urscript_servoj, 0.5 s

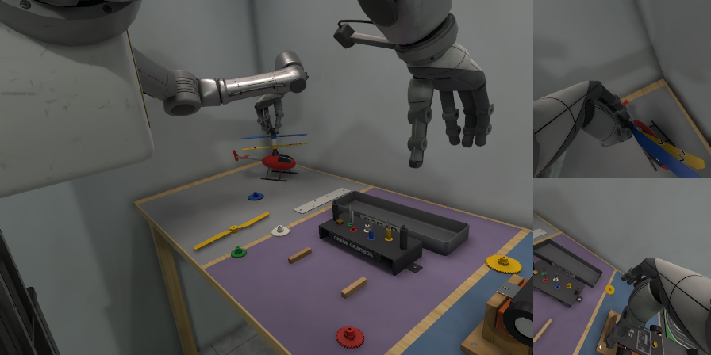R joints 58 72 -55 136 -129 82 -103, 482 -214 273, 0 0 -100, 100 0 0, 104, tips 9 -10 133, 25 112 135, 7 113 135, -11 113 131. L joints 45 44 -37 72 28 -115 122, 677 502 178, -1 0 -100, 26 -97 0, 15, tips 16 -32 135, 25 -63 135, 7 -64 135, -11 -46 61. Torso joints 813. Base. Camera 37 -474 424, 49 80 -34, 83 -55 -12
servoj([1.0040, 1.2590, -0.9557, 2.3653, -2.2476, 1.4305, -1.8044]) # right
rq_move(0) # right
set_thumb([0.009, -0.010, 0.133]) # right
set_index([0.025, 0.112, 0.135]) # right
set_middle([0.007, 0.113, 0.135]) # right
set_ring([-0.011, 0.113, 0.131]) # right
servoj([0.7881, 0.7600, -0.6465, 1.2566, 0.4971, -2.0032, 2.1224]) # left
rq_move(218) # left
set_thumb([0.016, -0.032, 0.135]) # left
set_index([0.025, -0.063, 0.135]) # left
set_middle([0.007, -0.064, 0.135]) # left
set_ring([-0.011, -0.046, 0.061]) # left
set_torso([0.813])
set_base([0.000, 0.000, 0.0000])

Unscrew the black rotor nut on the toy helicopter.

servoj([1.0029, 1.2592, -0.9562, 2.3640, -2.2483, 1.4288, -1.8052]) # right
servoj([0.6378, 0.9798, -0.7091, 1.5915, 0.5057, -1.6060, 1.6531]) # left
rq_move(192) # left
set_thumb([0.015, -0.029, 0.135]) # left
set_index([0.026, -0.071, 0.135]) # left
set_middle([0.007, -0.072, 0.135]) # left
set_ring([-0.011, -0.043, 0.069]) # left
set_base([0.000, 0.000, 0.0001])
